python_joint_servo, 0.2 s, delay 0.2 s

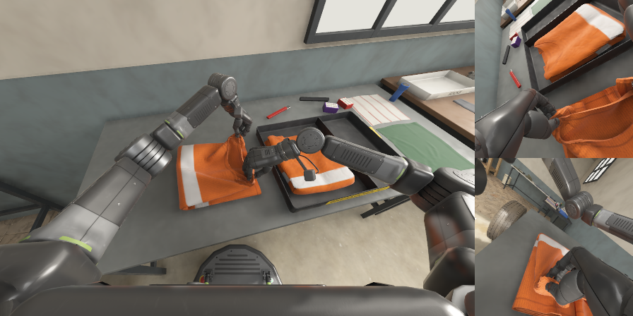R joints 63 48 -74 112 105 -48 -46, 373 -45 86, -1 28 -96, -5 96 28, 1, tips 15 33 123, 22 51 126, 4 48 126, -13 47 122, -27 49 110. L joints 71 5 -54 58 61 -85 -24, 571 -3 87, -11 25 -96, -38 88 28, 0, tips 15 -46 122, 18 -62 125, 4 -60 125, -13 -56 122, -27 -57 109. Torso joints 280. Base. Head 0 50. Camera 94 -1 562, 60 0 -80, 0 -100 0
right.servo_j([1.098, 0.835, -1.288, 1.947, 1.824, -0.838, -0.805])
right.gripper.move(0.001)
right.move_thumb(0.015, 0.033, 0.123)
right.move_index(0.022, 0.051, 0.126)
right.move_middle(0.004, 0.048, 0.126)
right.move_ring(-0.013, 0.047, 0.122)
right.move_little(-0.027, 0.049, 0.110)
left.servo_j([1.232, 0.079, -0.949, 1.013, 1.069, -1.476, -0.426])
left.gripper.move(0.000)
left.move_thumb(0.015, -0.046, 0.122)
left.move_index(0.018, -0.062, 0.125)
left.move_middle(0.004, -0.060, 0.125)
left.move_ring(-0.013, -0.056, 0.122)
left.move_little(-0.027, -0.057, 0.109)
torso.move(0.280)
base.move(0.000, 0.000, 0.000)
head.move(0.002, 0.874)

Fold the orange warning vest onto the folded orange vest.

right.servo_j([0.999, 0.870, -1.254, 1.894, 1.907, -0.823, -0.982])
right.gripper.move(0.000)
right.move_thumb(0.022, 0.075, 0.099)
right.move_index(0.017, 0.022, 0.110)
right.move_middle(0.005, 0.033, 0.117)
right.move_ring(-0.013, 0.048, 0.122)
left.servo_j([1.244, -0.015, -0.983, 0.854, 1.038, -1.435, -0.464])
left.gripper.move(0.001)
left.move_thumb(0.022, -0.084, 0.097)
left.move_index(0.020, -0.037, 0.114)
left.move_middle(0.005, -0.048, 0.119)
